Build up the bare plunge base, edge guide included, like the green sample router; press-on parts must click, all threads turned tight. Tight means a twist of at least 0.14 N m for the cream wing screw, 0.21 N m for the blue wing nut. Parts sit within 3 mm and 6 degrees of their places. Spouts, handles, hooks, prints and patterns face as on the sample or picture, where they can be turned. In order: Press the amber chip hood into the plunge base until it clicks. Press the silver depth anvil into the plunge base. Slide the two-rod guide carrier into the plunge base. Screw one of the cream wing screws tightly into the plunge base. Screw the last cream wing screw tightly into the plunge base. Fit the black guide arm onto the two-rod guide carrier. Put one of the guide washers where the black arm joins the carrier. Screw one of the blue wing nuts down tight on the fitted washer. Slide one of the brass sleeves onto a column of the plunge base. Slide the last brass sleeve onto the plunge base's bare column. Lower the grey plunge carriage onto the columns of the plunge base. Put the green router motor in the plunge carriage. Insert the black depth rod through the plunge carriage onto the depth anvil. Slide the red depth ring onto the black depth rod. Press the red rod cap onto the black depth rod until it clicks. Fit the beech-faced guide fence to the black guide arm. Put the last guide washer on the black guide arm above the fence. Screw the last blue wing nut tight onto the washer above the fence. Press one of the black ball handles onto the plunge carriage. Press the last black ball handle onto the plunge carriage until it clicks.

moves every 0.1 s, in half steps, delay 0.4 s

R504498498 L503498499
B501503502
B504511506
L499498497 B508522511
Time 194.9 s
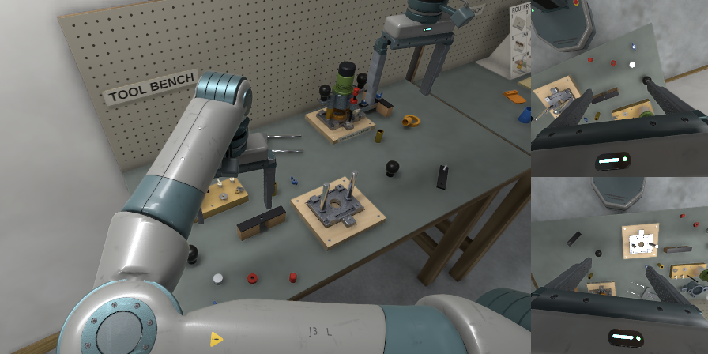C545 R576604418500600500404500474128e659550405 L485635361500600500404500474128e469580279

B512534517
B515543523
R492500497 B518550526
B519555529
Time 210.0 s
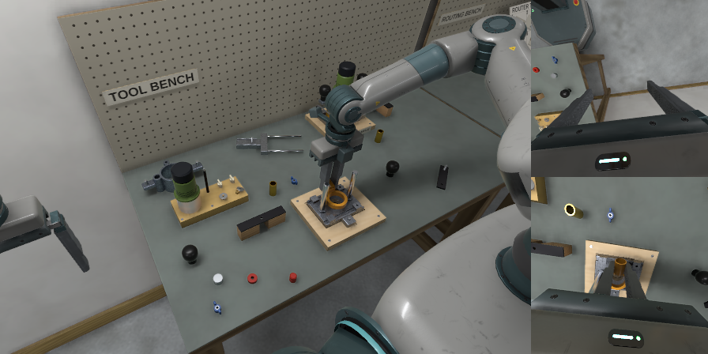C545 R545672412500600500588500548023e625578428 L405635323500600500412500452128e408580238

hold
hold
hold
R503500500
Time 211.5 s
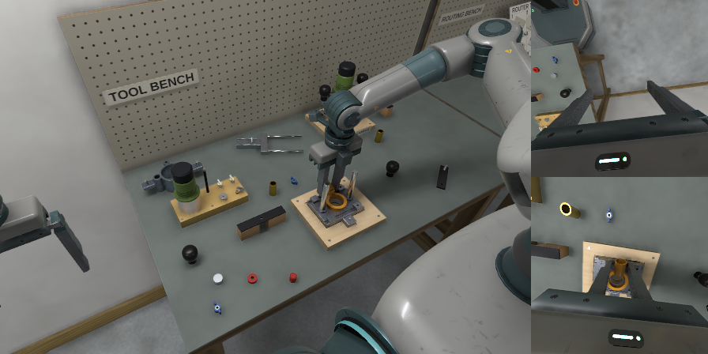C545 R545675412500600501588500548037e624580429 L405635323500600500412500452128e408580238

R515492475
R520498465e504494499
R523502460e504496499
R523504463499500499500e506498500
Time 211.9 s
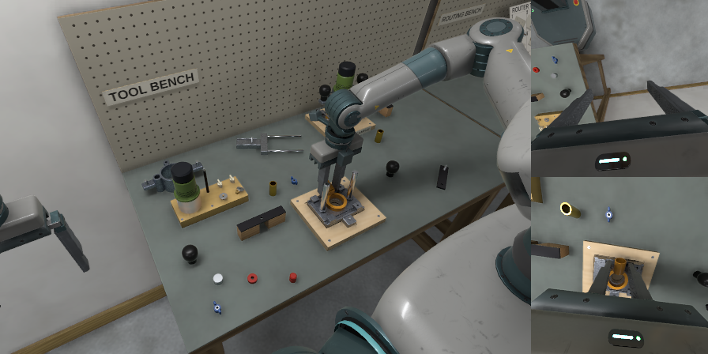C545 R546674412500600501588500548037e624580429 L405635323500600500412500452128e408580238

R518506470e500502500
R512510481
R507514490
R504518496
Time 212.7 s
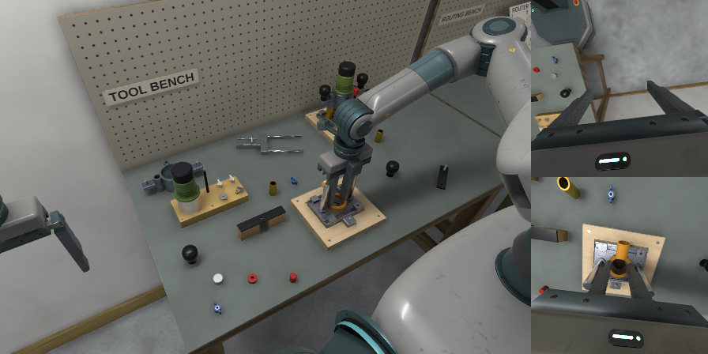C545 R550675404500600500588500548037e626579428 L405635323500600500412500452128e408580239

hold
hold
R504512499 L515496508500504500460
R504490499 L531496512500510500460
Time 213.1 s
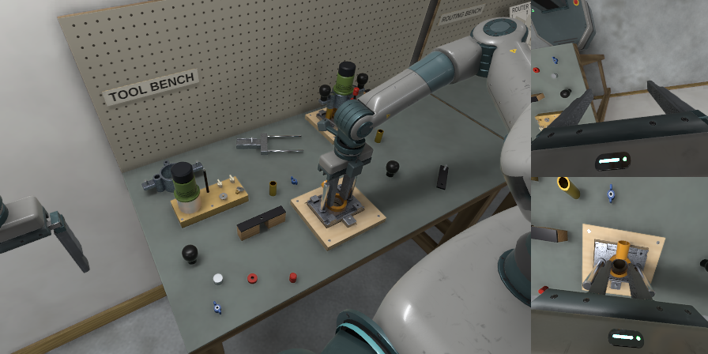C545 R550676404500600501588500548037e626580428 L405635322500600500412500452128e408580239

R504456499 L554506523500518500460
R503416497e513448491 L577520530500524500460
R503380497e515426484 L594534533500530500460
R504366499e519420480 L603546535500532500483
R515370505e531430477 L607554539500534500500
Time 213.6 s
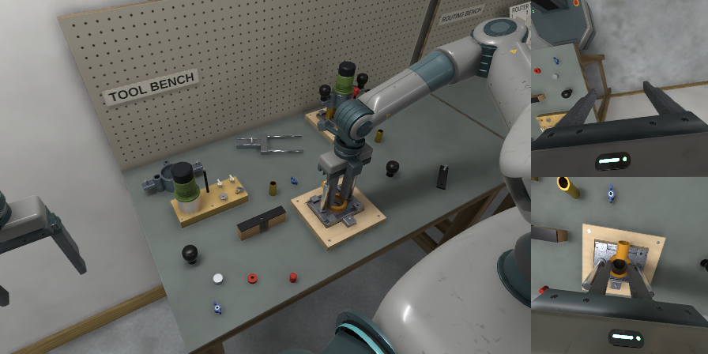C545 R550675404500600500588500548037e626579428 L407635324500600500411500455087e408579240

R529384517e549444476 L609558541501534499500
R562418535e582470476 L609560544501536499500
R590452553e607496474 L610562542501536499500
R612482565 L609564541501536499500
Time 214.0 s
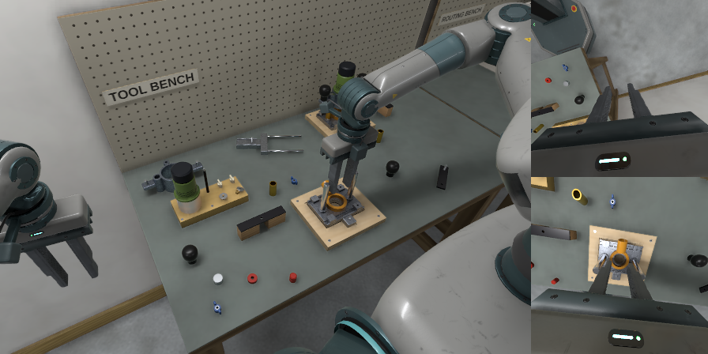C545 R550660404500600501588500548037e629570426 L419640329500600500405500468039e407577245

R620500571 L609566541501534499500
R622510573 L606566541501534499500
R620514571 L605568539501534499500
R619518570e608542457 L602568539501534499500e515506628
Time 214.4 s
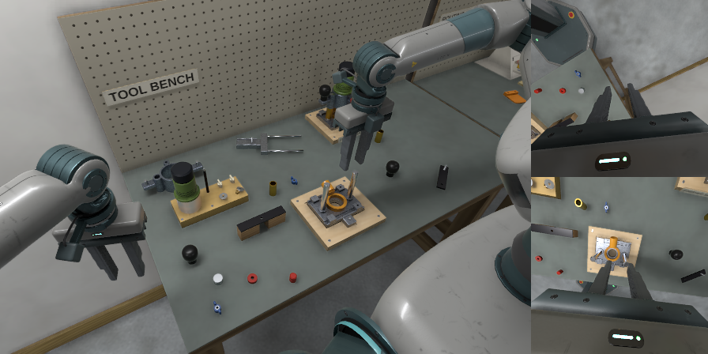C545 R560644410500600500588500548037e646564421 L439651337500600500401499490039e406574261

R614522567e596542457 L599568536501532499500
R602524561e578534461 L588564533501528499500
R587524550 L574558527500524500500
R565524538 L556548519501518499500
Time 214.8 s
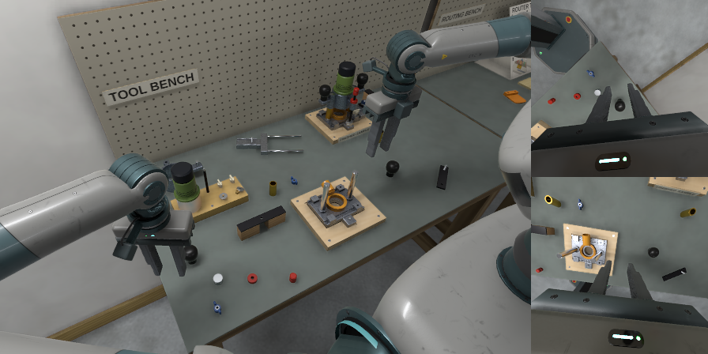C545 R579646422500600500588500548037e666572415 L456662344499600500400499509039e407574281

R544522524 L538536511501512499500
R525514512 L521522505
hold
L501504499500502500500
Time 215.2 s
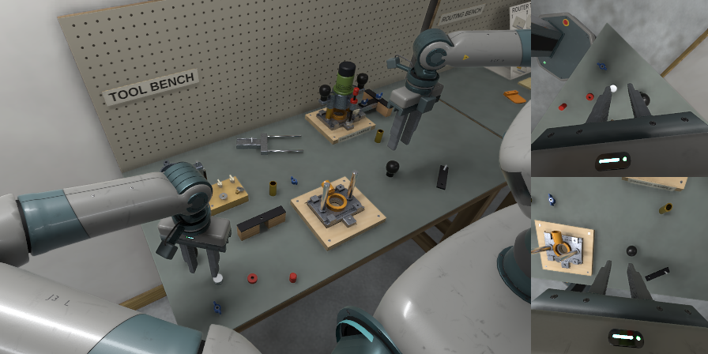C545 R596650432500600500588500548037e678578408 L470673349499600500403499525039e410577298

hold
hold
hold
hold
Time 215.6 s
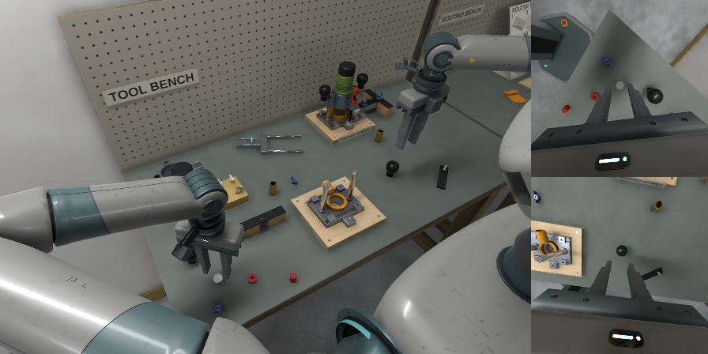C545 R600652434500600500588500548037e680579407 L473676351500600500404500528039e411578302

hold
R496498496 L499496496
hold
hold
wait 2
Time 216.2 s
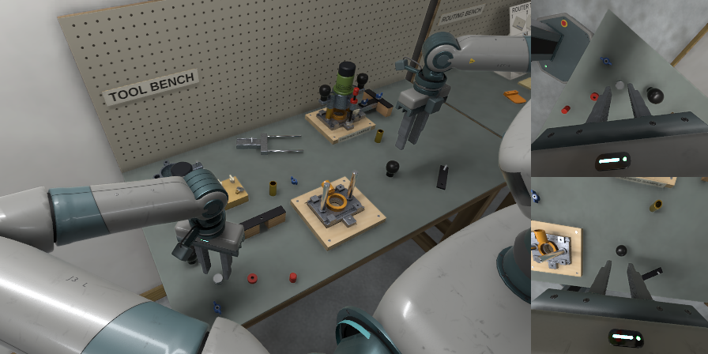C545 R600652434500600500588500548037e680579407 L473677351500600500404500529039e411578302

L500512497
L500524497
L500538497
L499544499
L499540499
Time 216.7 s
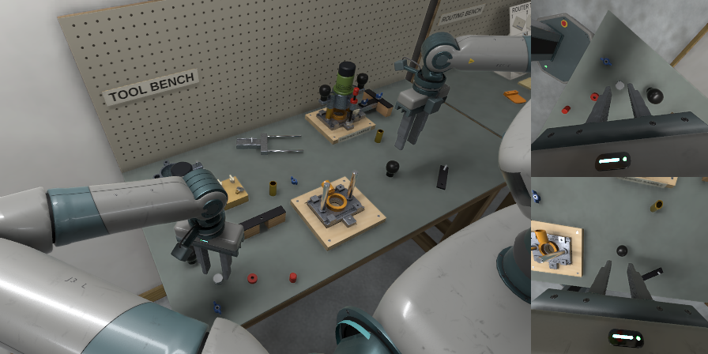C545 R599652434500600500588500548037e680579407 L473676350500600500404500529039e411579301

L499532499
L500518497
hold
L500502497
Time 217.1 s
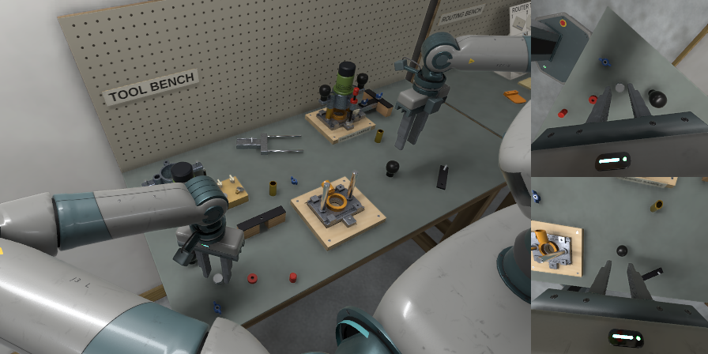C545 R599652434500600500588500548037e680579407 L473681350500600500404500529039e411582303

hold
hold
L500500497500498500461
hold
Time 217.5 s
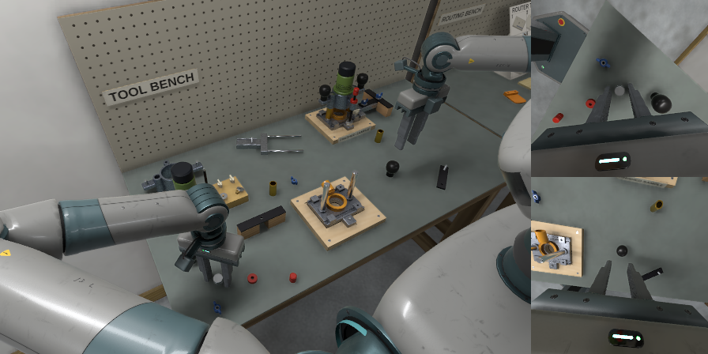C545 R599652434500600500588500548037e680579407 L473686350500600500404500529039e411585303

hold
hold
hold
hold
L511486503
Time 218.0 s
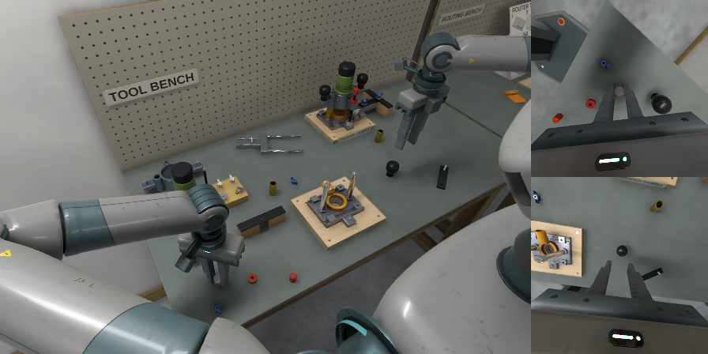C545 R599652434500600500588500548037e680579407 L473686350500600500404500528022e411585303

L526472511e513476529
L554460526
L581458537
L604460548
L618464554e575476622
L627466557e584476624
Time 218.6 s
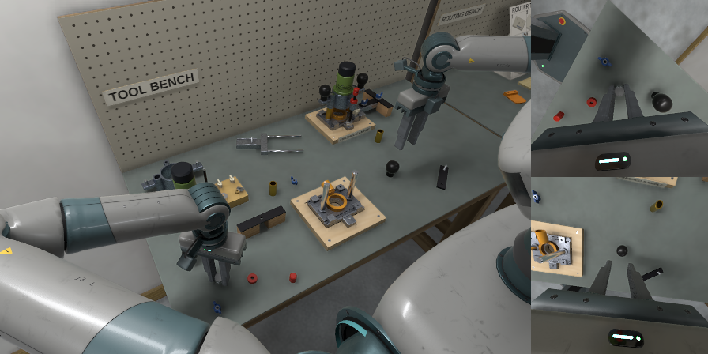C545 R599652434500600500588500548037e680579407 L475684351500600500404500528022e413582307

L632470557e594482622
L632474557e599490616
L632478557e602492607
L631480559e609494600
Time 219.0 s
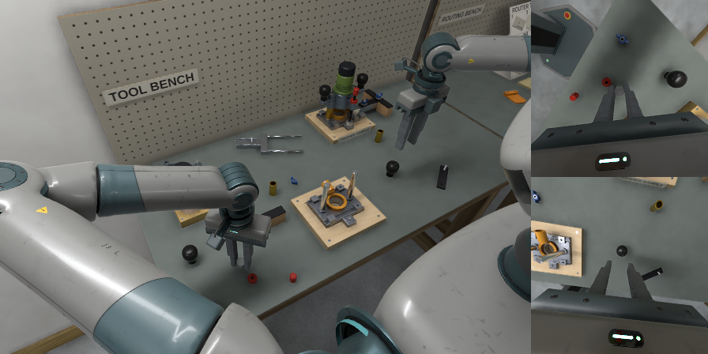C545 R599652434500600500588500548037e680579407 L489678358499600500404499528022e420579321

L631482559e613494592
L631484559e614500585
L632488557e616506578
L631492559e616508570
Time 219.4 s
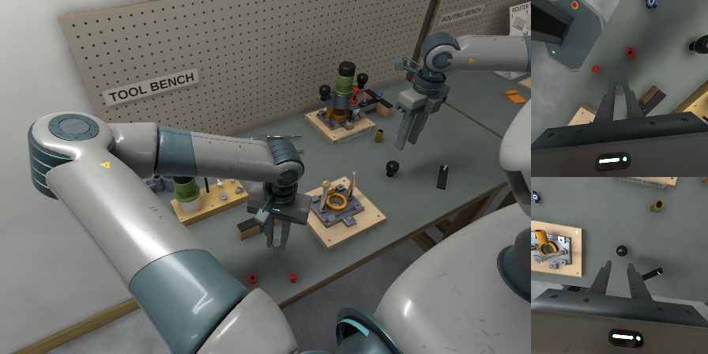C545 R600652434500600500588500548037e680579407 L510674368499600499404499528022e437576341

L628496556
L616500551
L597506543
L570514531
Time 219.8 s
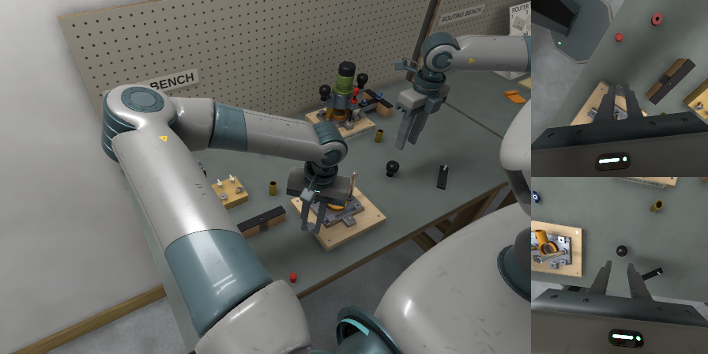C545 R600652434500600500588500548037e680579407 L535671380499600499404499528022e461576359

L545520519
hold
L507508502
hold
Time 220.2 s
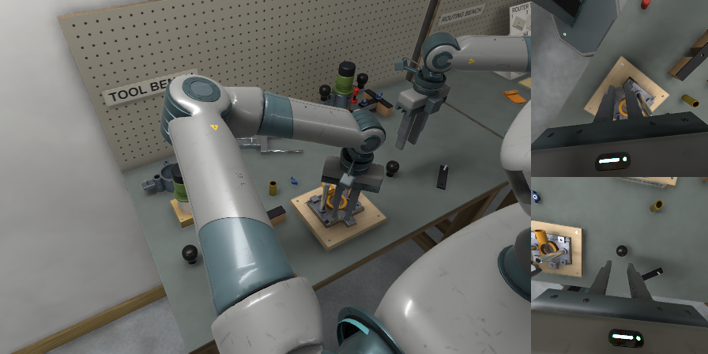C545 R600652434500600500588500548037e680579407 L551671387499600499404499528022e474578365

hold
L500498497
hold
L500500497
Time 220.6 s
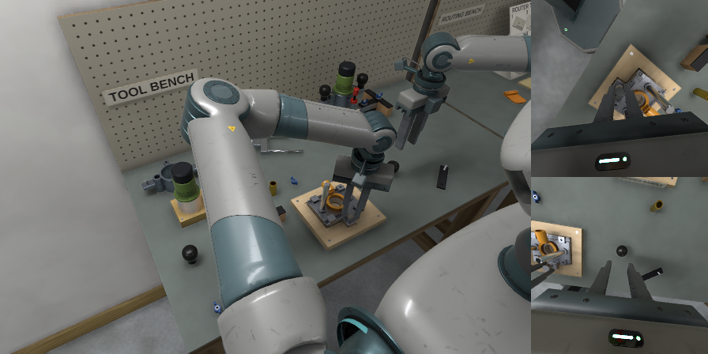C545 R599652434500600500588500548037e680579408 L557674390500600500404500528022e480580367

L500504494500502497500
L500510494
L500512494
L499512496
L500512497
L499512499
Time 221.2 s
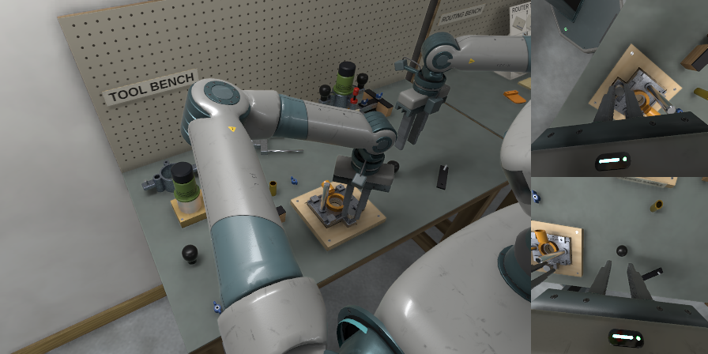C545 R600652434500600500588500548037e680579407 L557675390500600500404500529022e479581367

L500512497
L500512497
L500514497
L500518497
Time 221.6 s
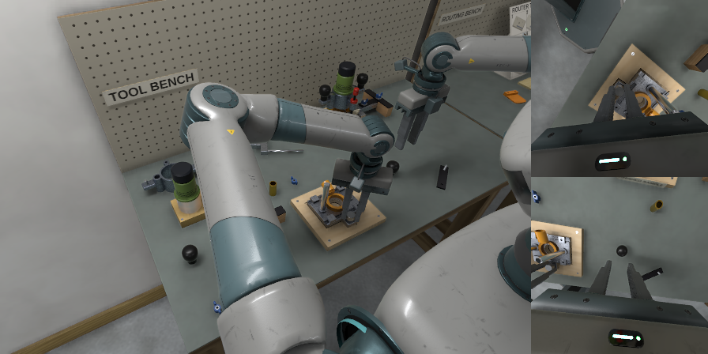C545 R600652434500600500588500548037e680579407 L557677390501600500404501529022e479583368

L500520497
L500524497e506514503
L500530497
L500534497
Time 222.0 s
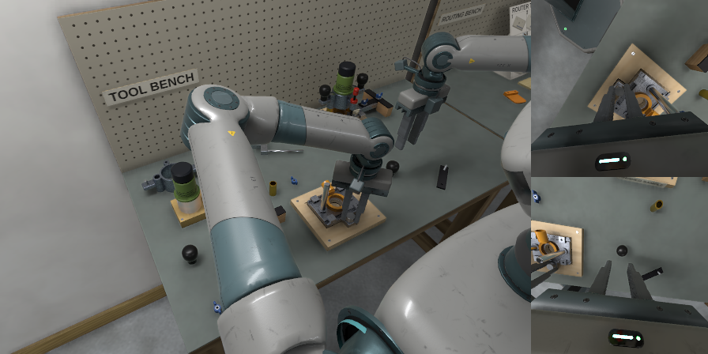C545 R600652434500600500588500548037e680579408 L557678390500600500404500529022e479583368

L500536497
L500500500500500500500
hold
hold
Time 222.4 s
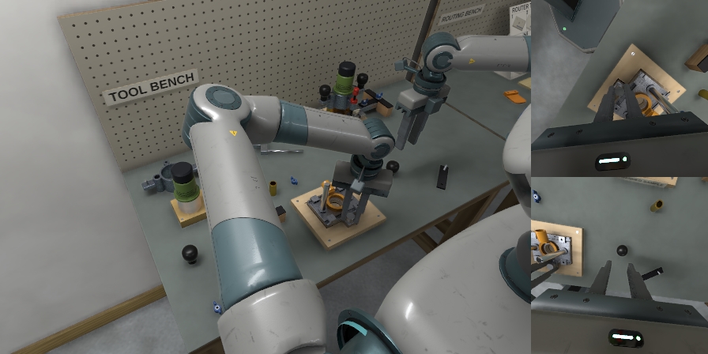C545 R600652434500600500588500548037e680579408 L557678390500600500404500529022e480583368

hold
hold
hold
L500498497
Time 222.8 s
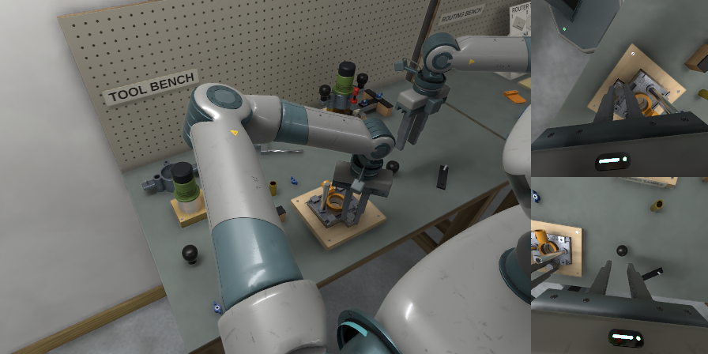C545 R600653434500600500588500548037e680579408 L557678390500600500404500529022e480583368

hold
hold
hold
hold
hold
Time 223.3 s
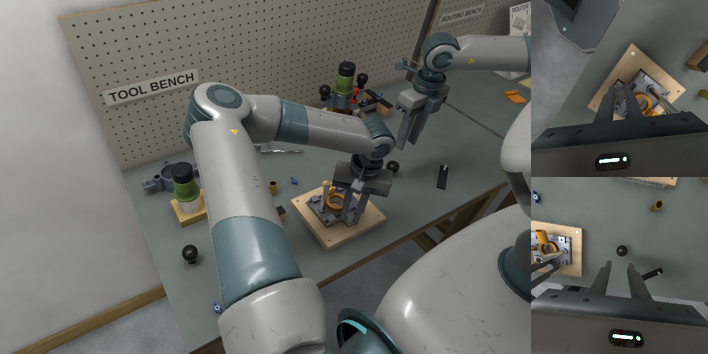C545 R600652434500600500588500548037e680579407 L557678390500600500404500529022e480583368

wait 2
R484492504500510500540 L500498497500500500510
R464488511501520501540 L500496497
R433490524500538503540 L500480497499500499500
R405496533500554506540 L497460497
R384502542498568507535 L496428498
R372508547498574507500e383480556 L497400497
R366514550498578507500e378484553 L499376499
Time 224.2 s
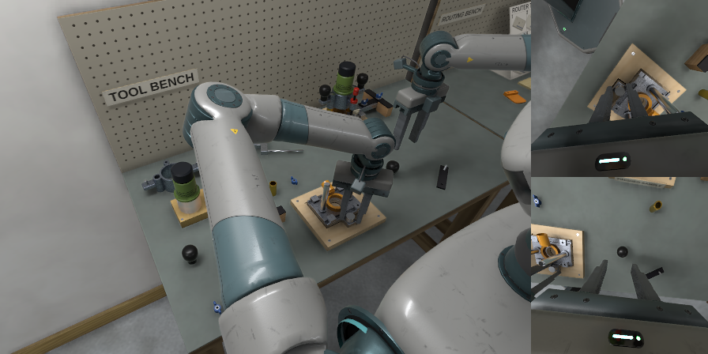C545 R598652435500600500590500544071e678578409 L557678390500600500404499529032e480582368

R365516551498580507500e374488549 L493368498500498500500
R364520550498580507500 L461390514500488500500
R365520551498580507500 L424422530500476500500
R364524550497578508500 L391460544499466499500
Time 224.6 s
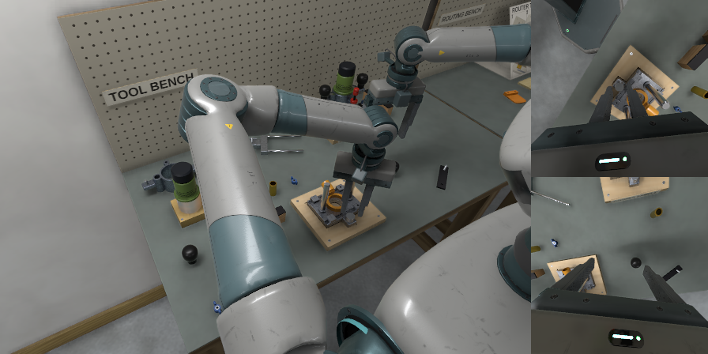C545 R581652442497600499599503512115e663575417 L557669390500600500404500529032e479577367

R364524553495578507500 L373484552499460499500e415498461
R365526551494578508500 L368500554500458500500
R365526551494580508500 L366508556500456500500
R368526549494580508500 L368514554501456501500
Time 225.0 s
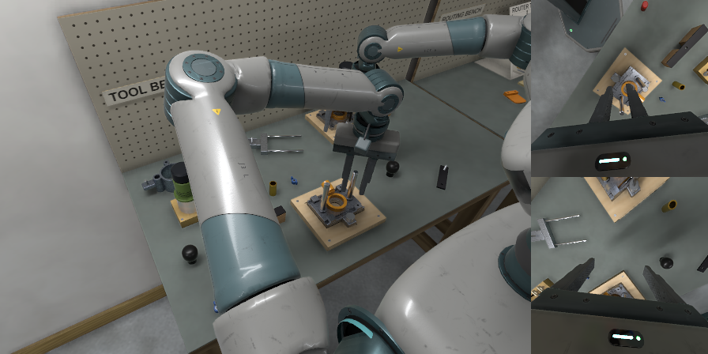C545 R559655451494600499594506467115e643573424 L552650392500600500403500524032e474566362

R369528550493578507500 L368518554500456500500
R369530550493578507500 L368522554501456501500e449522474
R372532550493574507500 L368524554500458500500
R382530544493568507500 L369528556501458501500
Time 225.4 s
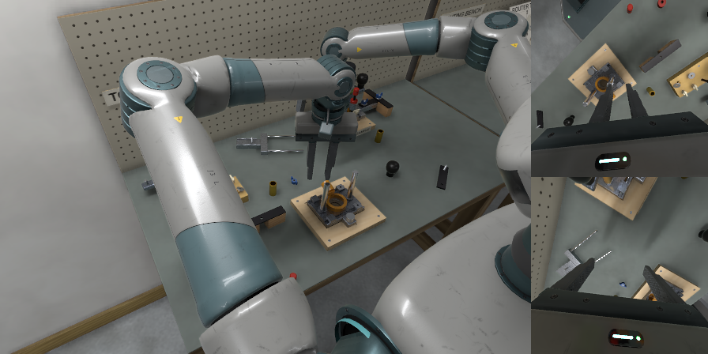C545 R534660461489599499566506425115e616578429 L529649403501600499400501498032e458567355

R401528537493558507500 L371532555501458501500
R425526528494546505500 L373540552501458501500
R450522519498532504500 L382546549500460500500e479544495
R471514510500518503500 L398552543500466500500e487544501
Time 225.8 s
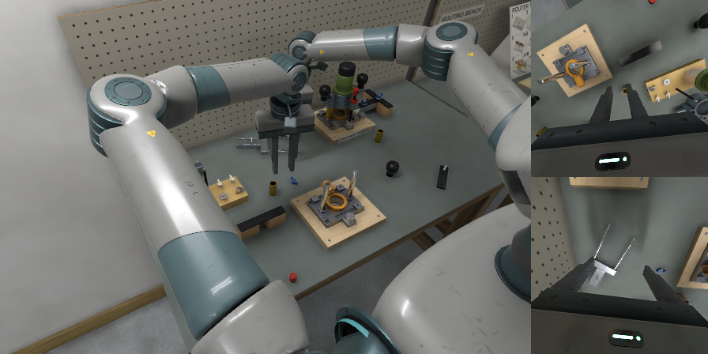C545 R516665468487599499533504406115e599582428 L510653411501600499403501476032e451570351

L418554535501472501500
L444550522501482501500
L467544514501488501500
L484528506
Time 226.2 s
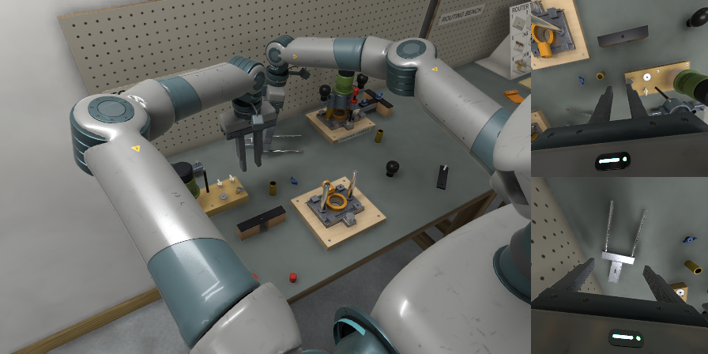C545 R501670474483599499504500400115e580590424 L487660421502600499412501452032e444578348

hold
hold
hold
hold
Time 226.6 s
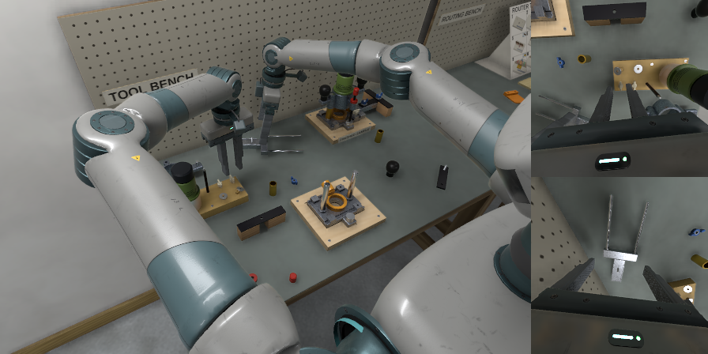C545 R500671474483599500502500400115e579591424 L478668425502600499418501443032e443583349

hold
hold
R503498497
L503496497
hold
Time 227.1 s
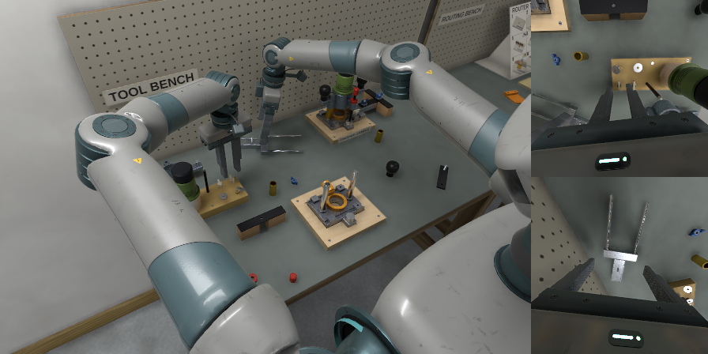C545 R500671475483599500502500400115e579590424 L477669425501600500418501442032e443583349

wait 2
R504518496
R504538496500502500500
R504560496
R503568497
R502564496
R502550496
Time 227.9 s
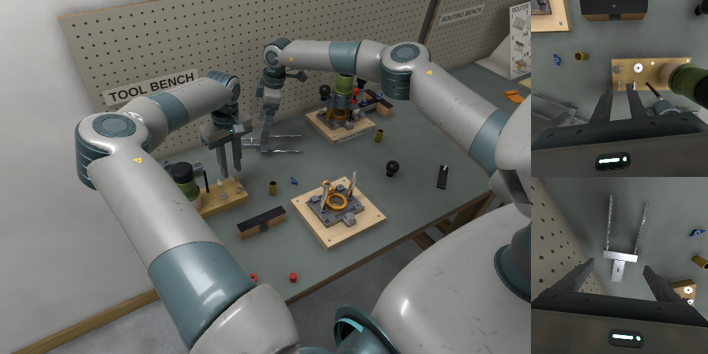C545 R500673474483599500502500400115e579592424 L477669425501600500418501442032e443583349

R502530496
hold
hold
hold
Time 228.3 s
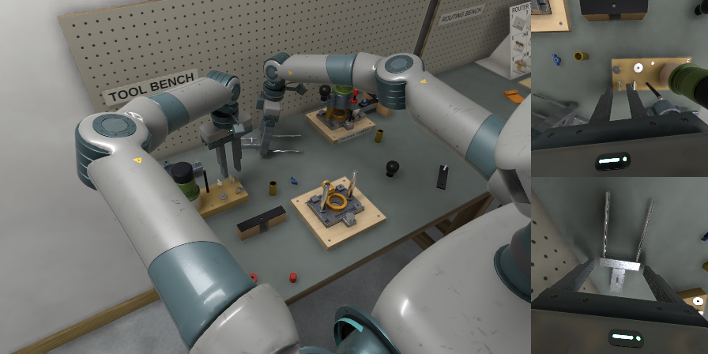C545 R500684474483599500501500400115e578598423 L477669425501600500418501442032e443583349

hold
R503498497500500500460
R503498497500500500460
R503498497500500500460
R502498496500500500490
